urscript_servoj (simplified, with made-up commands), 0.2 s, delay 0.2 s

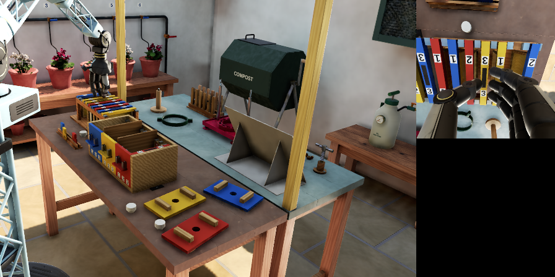R joints -13 59 -20 77 23 49 -66, 863 21 186, 0 0 -100, 61 79 0, 12, tips 0 -19 176, 30 17 178, 0 17 178, -30 16 178. Torso joints 617. Base. Camera -967 -969 832, 90 20 -40, 25 -97 7
servoj([-0.2315, 1.0249, -0.3477, 1.3415, 0.3995, 0.8467, -1.1457])
rq_move(234)
set_thumb([0.000, -0.019, 0.176])
set_index([0.030, 0.017, 0.178])
set_middle([0.000, 0.017, 0.178])
set_ring([-0.030, 0.016, 0.178])
set_torso([0.617])
set_base([0.000, 0.000, 0.0000])

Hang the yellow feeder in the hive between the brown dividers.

servoj([-0.2258, 1.0404, -0.3383, 1.3402, 0.3994, 0.8294, -1.1550])
rq_move(233)
set_index([0.030, 0.016, 0.178])
set_base([0.000, 0.000, -0.0001])
